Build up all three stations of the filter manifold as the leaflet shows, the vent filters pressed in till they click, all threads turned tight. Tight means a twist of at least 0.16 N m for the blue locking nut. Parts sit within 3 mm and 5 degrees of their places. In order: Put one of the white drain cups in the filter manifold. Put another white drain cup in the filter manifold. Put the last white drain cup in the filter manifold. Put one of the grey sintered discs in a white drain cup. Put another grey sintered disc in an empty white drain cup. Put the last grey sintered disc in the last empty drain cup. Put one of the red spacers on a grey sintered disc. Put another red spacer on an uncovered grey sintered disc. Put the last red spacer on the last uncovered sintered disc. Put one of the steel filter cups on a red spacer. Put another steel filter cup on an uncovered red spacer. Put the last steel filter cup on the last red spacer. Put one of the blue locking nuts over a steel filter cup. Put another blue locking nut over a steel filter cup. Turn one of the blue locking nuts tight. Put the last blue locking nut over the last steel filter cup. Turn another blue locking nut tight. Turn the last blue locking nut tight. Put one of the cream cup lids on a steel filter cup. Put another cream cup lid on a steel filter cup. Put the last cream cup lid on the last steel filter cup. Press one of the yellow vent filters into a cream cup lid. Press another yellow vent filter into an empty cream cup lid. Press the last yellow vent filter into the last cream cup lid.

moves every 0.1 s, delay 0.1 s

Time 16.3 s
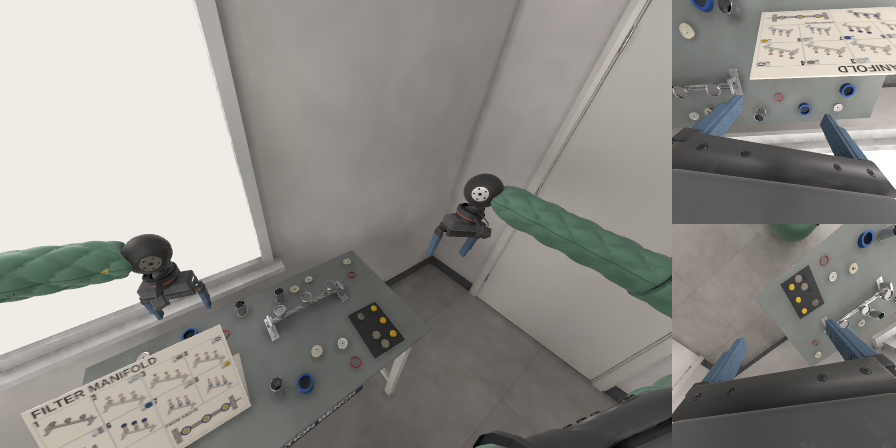C535 R586622381482598495403481482110e682592293 L397641344499600500404499473110e314547257

R480507500500499501500e490508519
R479507500e489509519
R480507500500499501500e489509519
R480506500e488510519
R480505500500499500500e488509520
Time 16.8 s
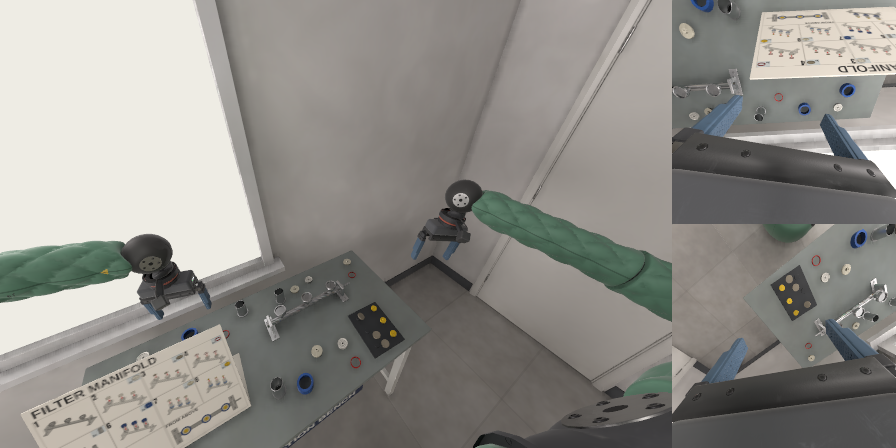C535 R576626382481598494404480481110e679592301 L397641344499600500404499473110e314547257

R480505499500499500500e488508520
R481505499500499500500e489507519
R481505499500499500500e488507519
R481504499500499500500e488505519
R482504498500499500500e489504518
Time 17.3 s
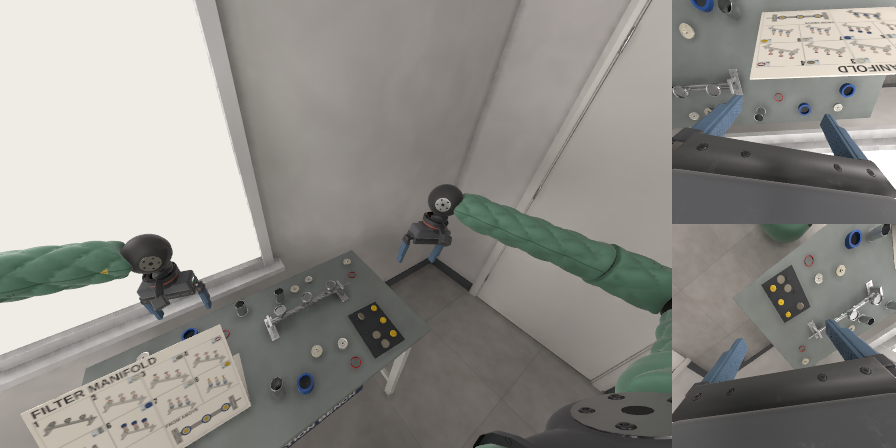C535 R564631383481598493404480479110e675592311 L397641344499600500404499473110e314547257

R483504498501499500500e489503518
R484504499501499499500e489502518
R484503499501499499500e488501519
R485503498500499499500e489500518
R486503498500499499500e489500518
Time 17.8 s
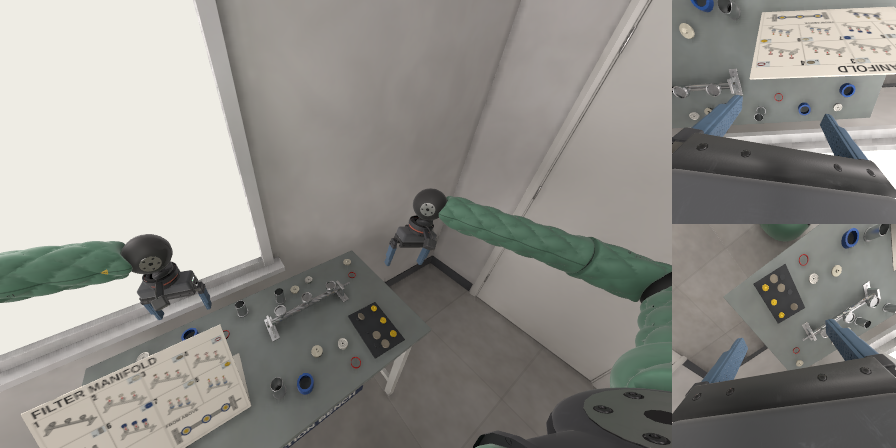C535 R556633383483598493404482477110e672591317 L397641344499600500404499473110e314547257

R487503499501499499500e490497517
R488503498501499499500e490498516
R488502498501499499500e489499516
R489502498501499498500e489497517
R490502498e490495516
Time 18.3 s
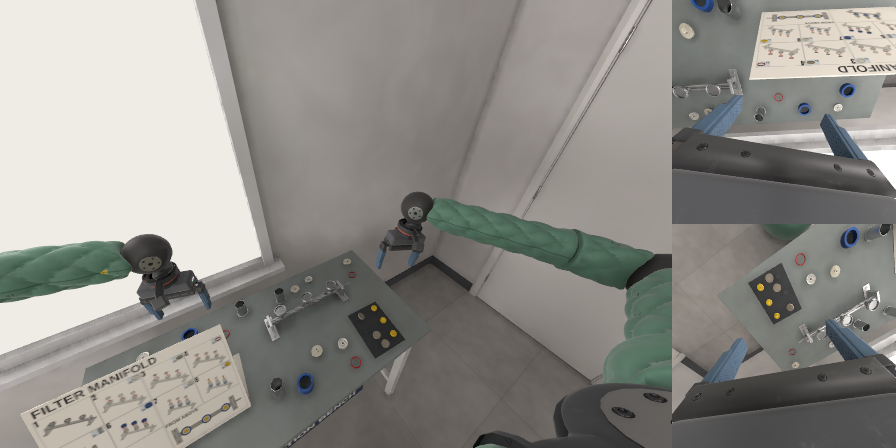C535 R549636383485599494404484475110e668587324 L397641344499600500404499473110e314547257

R491502498500499499500e490495515
R492502498501499498500e491495514
R493502498e491496513
R494502498501500498500e492495513
R495501499e490493514
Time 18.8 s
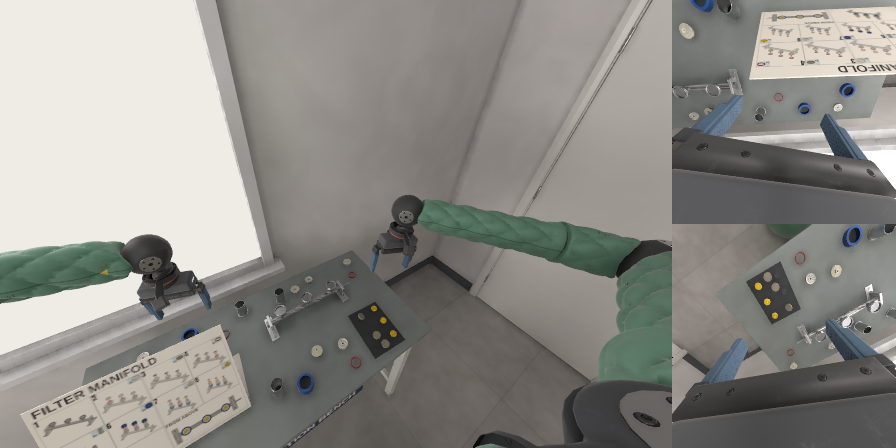C535 R545638382489599495404488474110e666583329 L397641344500600500404499473110e314547257

R495501499501499498500e492492513
R496502498e491494512
R496501498501500498500e493494511
R497501499e492494511
R498501499501500498500e492494511
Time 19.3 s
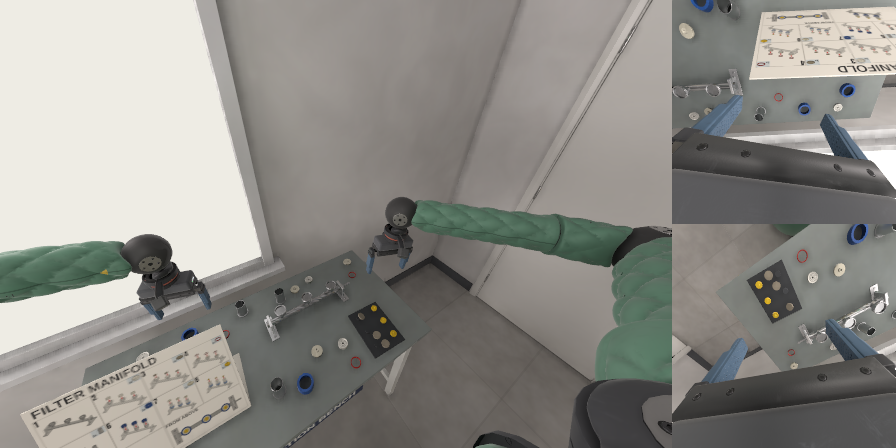C535 R543639382492600497404492473110e663578334 L397641344500600500404499473110e314547257

R498500499e493494510
R498500499501500499500e493495509
R499500499501500498500e492494510
R500501498e493493509
R500500499501500499500e494493508
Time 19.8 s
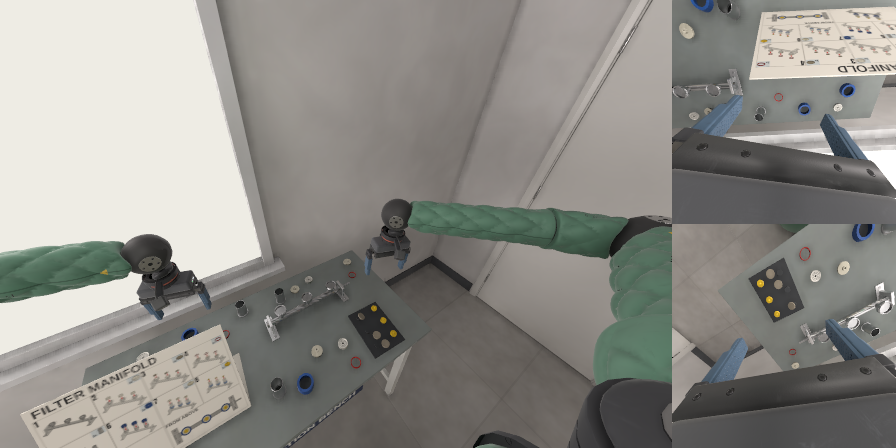C535 R542640382496600498404495473110e662573337 L397641344500600500404499473110e314547257

R500500499501500499500e493496508
R500499499500500498500e493496509
R501499499e493496508
R501500499501500499500e493497507
R501500499501500499500e495497506
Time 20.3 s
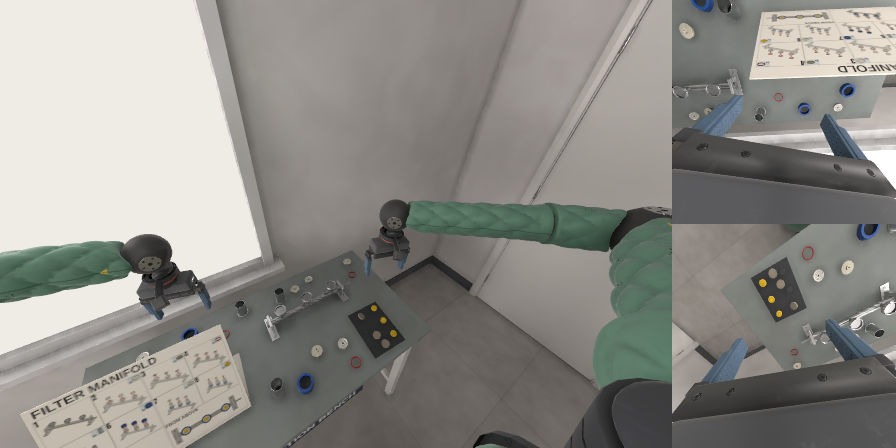C535 R542641382498600498404498473110e661569339 L397641344500600500404499473110e314547257

Re495497506
R500499499501500499500
hold
R501499499e494498506
R501499499e494497506
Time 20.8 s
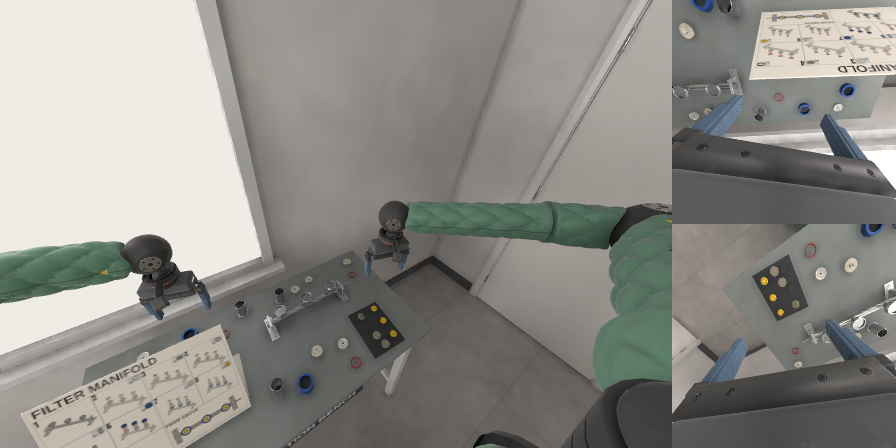C535 R542642383499600500404500473110e660567339 L397641344500600500404499473110e314547257

Re495500505
hold
hold
hold
R500499499500500499500
R500499499500500499460 L500499499500500499460
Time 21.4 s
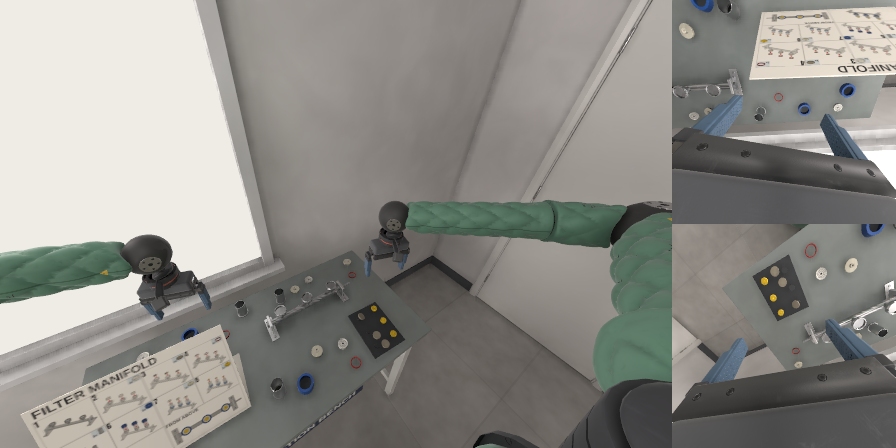C535 R542642383500600500404500473110e660567339 L397641344500600500404499473110e314547257

R497503497500500500460 L503502503500500499460
R492509494500500500460 L507507509500500500460
R485520490500500500469 L515514520500500501460
R477531486e479514520 L523521531500500500476
R473538484 L527526537
